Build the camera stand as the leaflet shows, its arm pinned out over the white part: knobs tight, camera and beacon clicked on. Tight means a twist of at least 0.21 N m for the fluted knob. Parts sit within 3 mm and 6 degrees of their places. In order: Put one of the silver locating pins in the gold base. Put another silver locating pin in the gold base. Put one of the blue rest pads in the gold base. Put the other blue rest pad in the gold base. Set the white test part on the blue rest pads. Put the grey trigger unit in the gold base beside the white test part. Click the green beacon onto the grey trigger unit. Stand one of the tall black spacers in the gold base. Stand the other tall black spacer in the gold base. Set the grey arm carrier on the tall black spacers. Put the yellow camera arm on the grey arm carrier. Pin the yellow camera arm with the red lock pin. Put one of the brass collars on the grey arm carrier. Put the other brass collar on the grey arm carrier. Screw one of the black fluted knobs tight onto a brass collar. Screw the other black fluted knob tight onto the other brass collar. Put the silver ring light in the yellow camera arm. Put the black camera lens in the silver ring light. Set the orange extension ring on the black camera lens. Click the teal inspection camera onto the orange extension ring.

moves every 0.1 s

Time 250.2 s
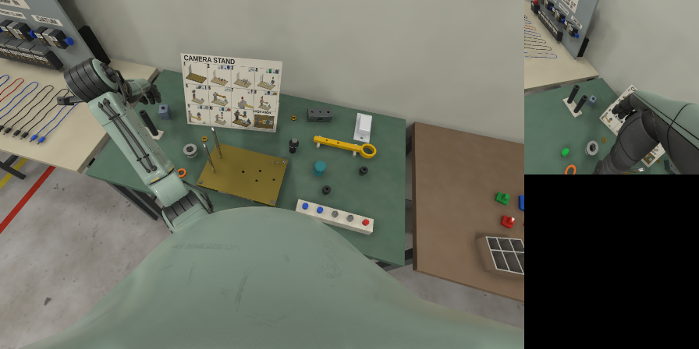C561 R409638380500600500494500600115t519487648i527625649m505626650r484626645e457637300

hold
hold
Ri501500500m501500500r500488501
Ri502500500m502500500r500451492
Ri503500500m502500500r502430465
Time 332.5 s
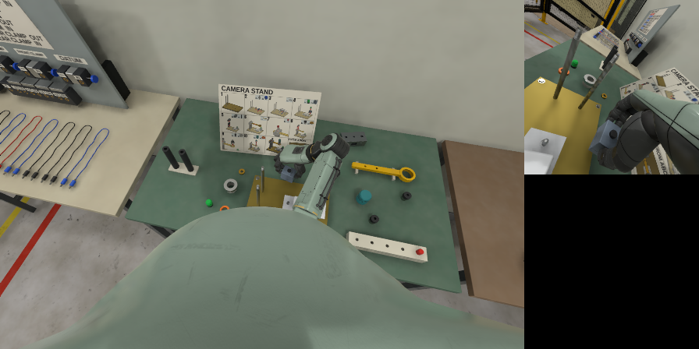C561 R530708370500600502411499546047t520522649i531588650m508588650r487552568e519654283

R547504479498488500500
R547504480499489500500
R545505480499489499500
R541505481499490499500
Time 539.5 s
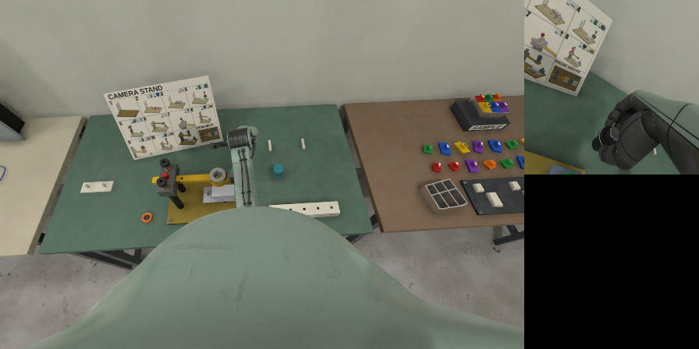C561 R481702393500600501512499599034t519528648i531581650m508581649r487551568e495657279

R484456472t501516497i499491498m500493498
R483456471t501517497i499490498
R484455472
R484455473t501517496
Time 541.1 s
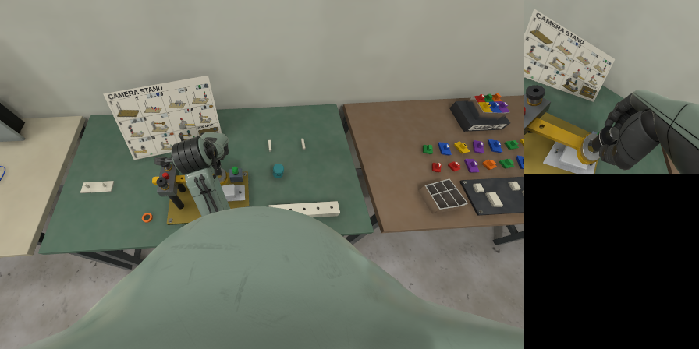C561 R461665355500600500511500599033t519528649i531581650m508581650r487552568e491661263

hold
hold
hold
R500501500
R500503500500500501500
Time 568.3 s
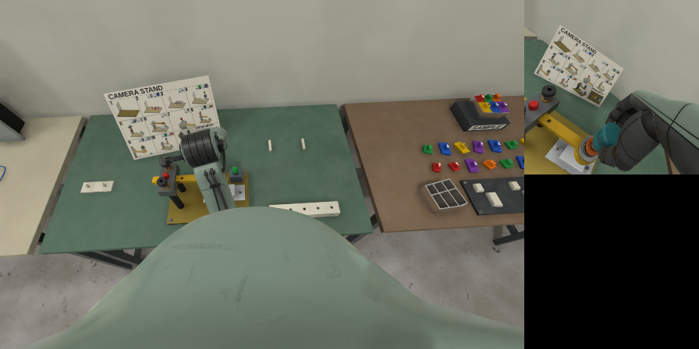C561 R461660355500600500493500600039t520525649i530584650m507584649r487552568e492660266

hold
hold
hold
R500502500
R500504500501500500500
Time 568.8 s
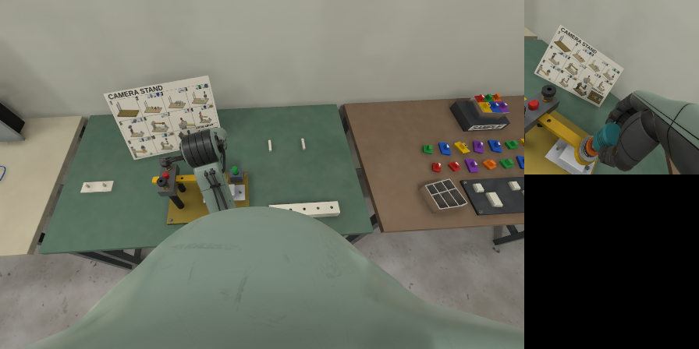C561 R461661355500600500493500600039t520525649i530584650m507584649r487552568e492660266

R500505499
R500505499501500501500
R501506499
R501506499501500501500
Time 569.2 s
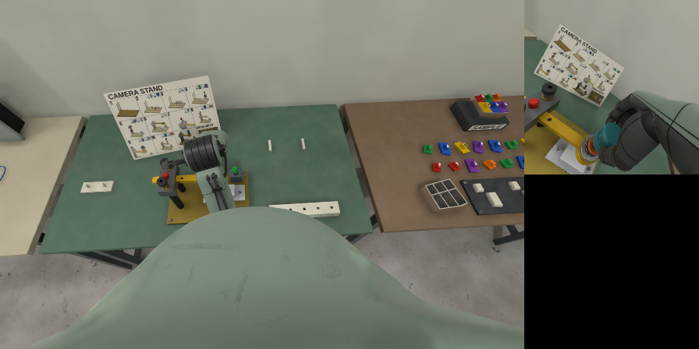C561 R461663355499600501493499600039t520525649i530584650m507584649r487552568e493661263

R500505500
R500505500
R500505500
R500505500
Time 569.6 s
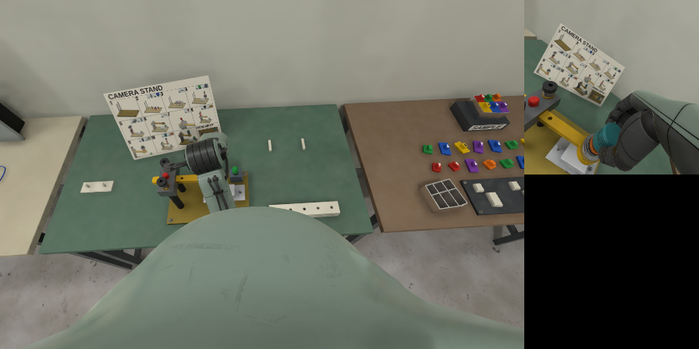C561 R461666355498600502493498600039t519525649i530584650m507584649r487552568e494661261

R500503500
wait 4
R501501501
hold
hold
hold
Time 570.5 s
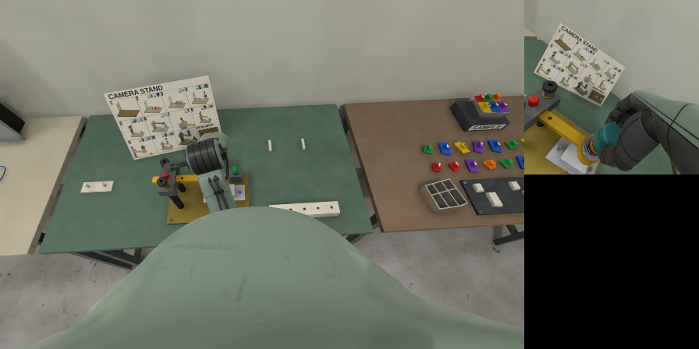C561 R461666355498600502493498600039t520525649i530584650m507584649r487552568e494661261

hold
hold
hold
hold
hold
R501501501
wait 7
Rt500510498i499494499m500495499
Rt501500500i500499500m500499500
Rt500499500i500501500m500501500
R500499500
R500491500t499500500i500501500m500501500
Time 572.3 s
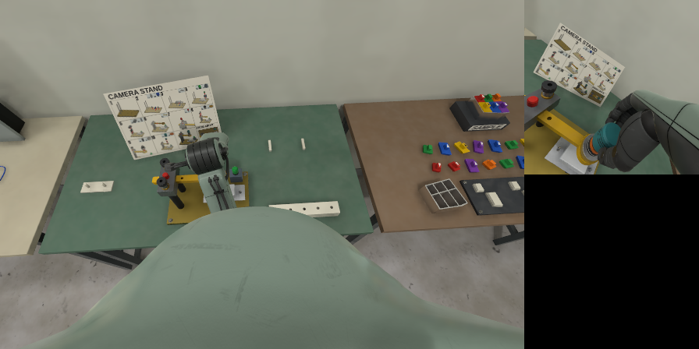C561 R461666355498600502493498600043t520523649i531585650m507585650r487552568e494661261

R501481501t500499500i500501500m500501500
R504472503t500496500i500505500m500505500r500500501
R508467507t500492500i500510500m500509500r500498505
R515469513t500494500m500508500r500499506
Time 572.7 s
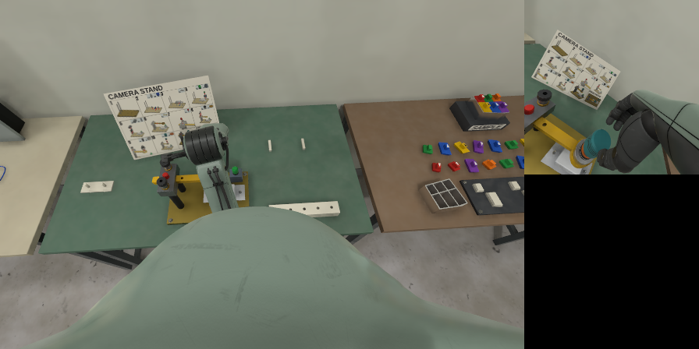C561 R463655357498600502493498600052t519519649i531591650m507591650r487551569e491660269

R520475518t500497500m501505500r500499506
R518482516r500499506
R512488511r500498505
R506494504r500498504
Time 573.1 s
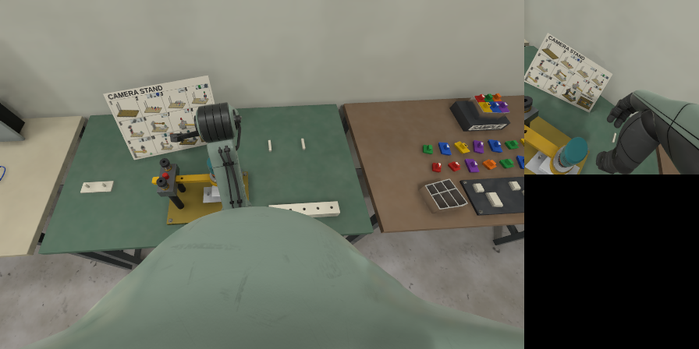C561 R470646363498600502493498600060t519516649i531596650m508595650r487549578e491656280

hold
hold
hold
R500500501
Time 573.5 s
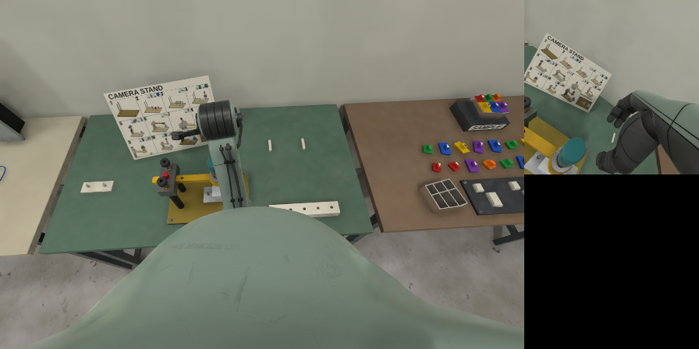C561 R471646363498600502493498600060t519516649i531596650m508595650r487548579e491656281

hold
hold
hold
hold
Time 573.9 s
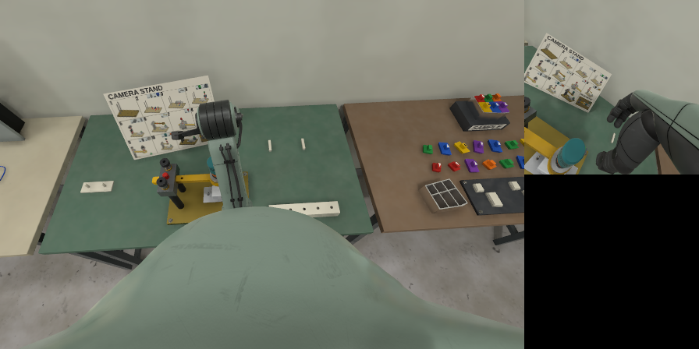C561 R471646363498600502493498600060t519516649i531596650m508595650r487548579e491656281

hold
hold
hold
hold
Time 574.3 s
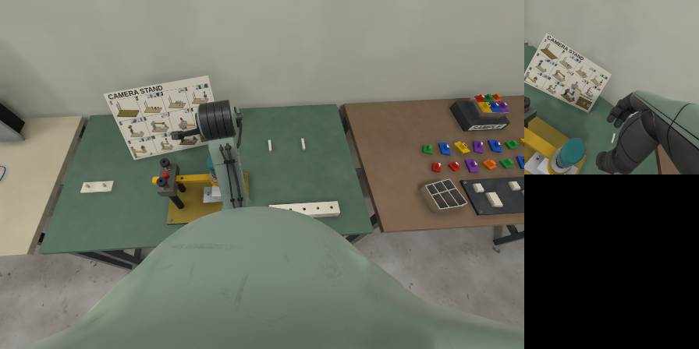C561 R471646363498600502493498600060t519516649i531596650m508595650r487548579e491656281

done
